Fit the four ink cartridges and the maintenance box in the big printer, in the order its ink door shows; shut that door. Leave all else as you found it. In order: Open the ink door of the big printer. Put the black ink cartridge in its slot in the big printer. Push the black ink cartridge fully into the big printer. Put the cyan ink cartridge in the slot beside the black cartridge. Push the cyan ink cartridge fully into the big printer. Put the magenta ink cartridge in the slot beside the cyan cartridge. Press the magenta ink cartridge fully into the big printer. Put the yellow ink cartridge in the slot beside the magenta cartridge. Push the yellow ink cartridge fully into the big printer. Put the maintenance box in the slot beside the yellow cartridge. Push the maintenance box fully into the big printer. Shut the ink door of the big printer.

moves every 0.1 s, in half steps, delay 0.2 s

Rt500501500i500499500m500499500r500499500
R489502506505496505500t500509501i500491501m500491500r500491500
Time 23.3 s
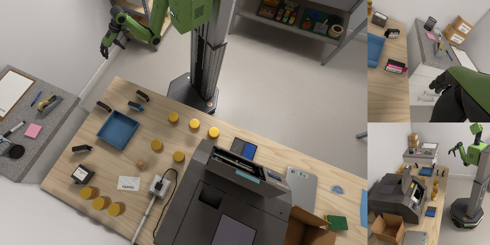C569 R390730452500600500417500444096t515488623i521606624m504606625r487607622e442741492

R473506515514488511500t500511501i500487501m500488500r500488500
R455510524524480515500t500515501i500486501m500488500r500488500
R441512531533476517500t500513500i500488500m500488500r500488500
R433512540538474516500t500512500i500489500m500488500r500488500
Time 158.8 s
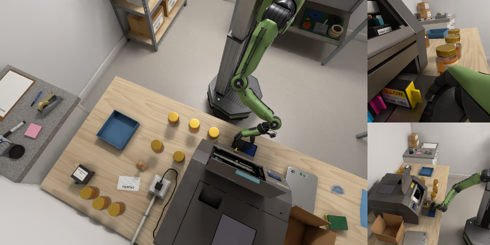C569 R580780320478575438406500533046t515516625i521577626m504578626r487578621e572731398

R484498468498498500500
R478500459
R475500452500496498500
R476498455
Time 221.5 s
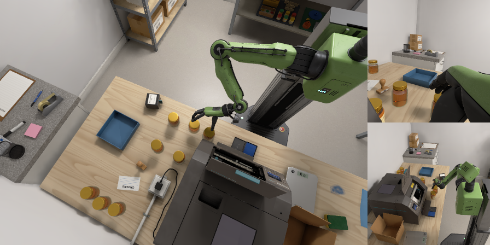C569 R517745343455581462413471540096t515487623i521606624m504606625r488607622e540689417

B529499472
B524500476
R502498500 B520500482
B516500484
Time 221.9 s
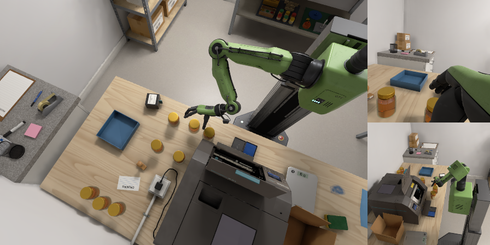C569 R508745346452581467417471548096t515487623i521606624m504606625r488607622e539689418

R502498498500498500500 B513500487
B508500491
R500500500 B504500495
hold
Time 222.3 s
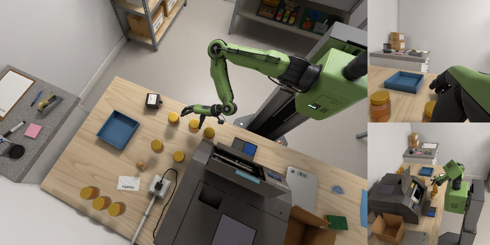C569 R504745347450581469420471552096t515487623i521606624m504606625r488607622e537688417

hold
hold
hold
hold
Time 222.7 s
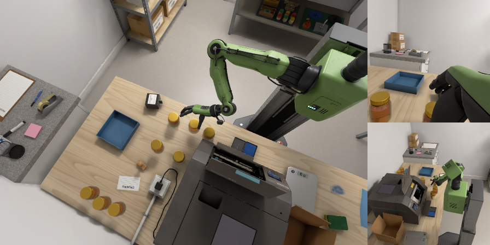C569 R503745347450581469420471552096t515487623i521606624m504606625r488607622e537688416

hold
hold
R500504500
R500510500e500510500
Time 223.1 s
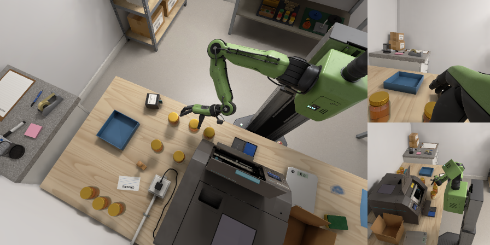C569 R503745348450581469420471552096t515487623i521606624m504606625r488607622e537688417

R500514500e500516500
Re500512500
hold
R502498498
